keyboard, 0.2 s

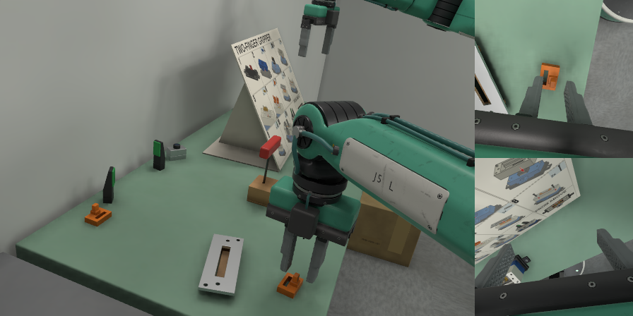R 240 187 1203, 0 100 0, 67 0 74, 110. L 133 375 484, 0 100 0, 88 0 -48, 29. Camera 1217, 5 41 91, 99 -12 0

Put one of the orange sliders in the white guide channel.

L> a1 f9 x1
